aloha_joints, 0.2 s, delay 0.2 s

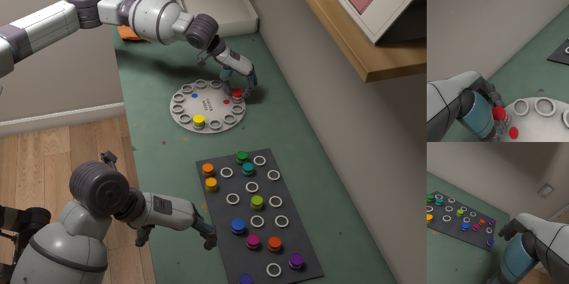R joints 100 60 -34 123 -115 101 -135, 681 -306 227, 0 0 -100, 100 0 0, 119, tips 21 -14 152, 30 130 154, 6 130 155. L joints 115 57 -75 92 65 -63 33, 883 351 52, 0 0 -100, -100 9 0, 28, tips 22 -34 153, 34 -82 154, 9 -82 154. Torso joints 278. Base. Camera 732 -805 1088, 4 67 -74, 100 -6 0
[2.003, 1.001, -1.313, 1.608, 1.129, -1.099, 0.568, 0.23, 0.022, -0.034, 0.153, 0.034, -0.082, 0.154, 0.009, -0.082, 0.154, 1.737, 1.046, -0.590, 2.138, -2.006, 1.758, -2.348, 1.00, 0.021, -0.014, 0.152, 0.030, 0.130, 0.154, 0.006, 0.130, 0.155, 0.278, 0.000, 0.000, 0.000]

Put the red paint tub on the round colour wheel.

[1.996, 1.001, -1.314, 1.607, 1.124, -1.092, 0.570, 0.11, 0.022, -0.045, 0.150, 0.033, -0.076, 0.153, 0.009, -0.077, 0.153, 1.737, 1.046, -0.591, 2.138, -2.006, 1.759, -2.348, 1.00, 0.021, -0.014, 0.152, 0.030, 0.130, 0.154, 0.006, 0.130, 0.155, 0.278, 0.000, 0.000, 0.000]
